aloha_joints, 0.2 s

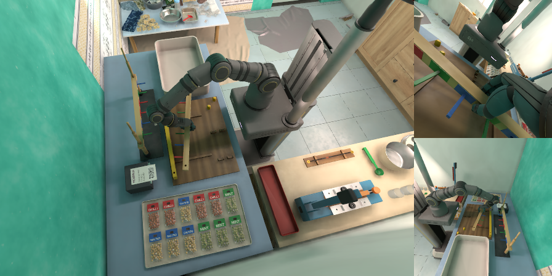R joints 2 58 18 65 -2 99 -153, 450 74 108, -10 -7 -99, -97 21 8, 21, tips 13 23 104, 17 56 106, 3 57 105. Torso joints 539. Base. Camera 492 569 1001, -13 -42 -90, -97 23 3
[0.029, 1.010, 0.306, 1.128, -0.031, 1.733, -2.663, 0.26, 0.013, 0.023, 0.104, 0.017, 0.056, 0.106, 0.003, 0.057, 0.105, 0.539, 0.000, 0.000, 0.000]

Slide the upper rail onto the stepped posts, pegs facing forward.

[0.101, 0.919, 0.288, 1.204, 0.090, 1.705, -2.546, 0.07, 0.015, 0.044, 0.097, 0.017, 0.042, 0.101, 0.003, 0.050, 0.103, 0.539, 0.000, 0.000, 0.000]
